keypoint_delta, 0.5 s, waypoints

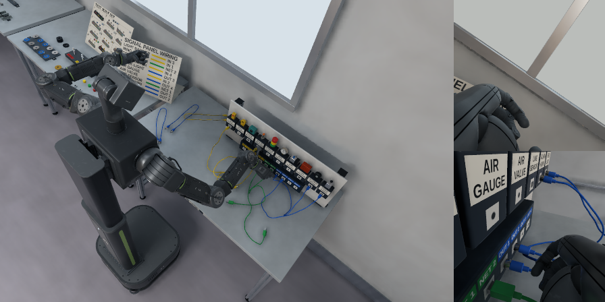R 391 1312 868, 38 84 39, 73 -1 -69, 26, tips 16 10 91, 14 62 91, 5 37 62, -8 34 55, -18 33 48. L -291 1002 1321, 96 26 -12, -12 0 -99, 14, tips 14 -21 90, 14 -58 91, 5 -37 62, -9 -33 56, -18 -33 50. Base. Camera 1390, 10 79 60, 99 -13 0

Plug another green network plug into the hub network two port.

R479488475507500492490500508t498510500i500496501m500500500r500500500l501500501 L501500499499500496500499505t500500500i500500500m500500500r500500500l500500500
